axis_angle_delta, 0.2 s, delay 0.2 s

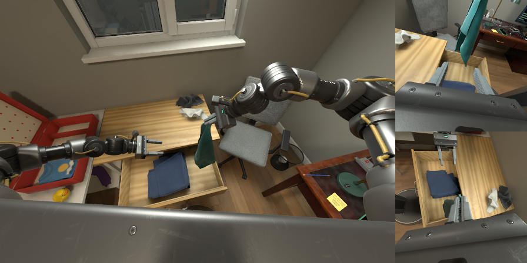R 485 -20 571, 18 62 -77, 90 22 38, 4. L 452 221 377, 24 -86 -46, -96 -28 0, 59. Base. Head 3 54. Camera 123 4 1002, 58 3 -81, 5 -100 0

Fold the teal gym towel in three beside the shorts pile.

right position: 0.0 0.0 0.0; gripper: 0.6
left position: 0.1 -1.2 0.2; rotation: 0.11 0.01 0.99 2.3
base: 0.0 0.0 0.0
head: -0.1 0.1
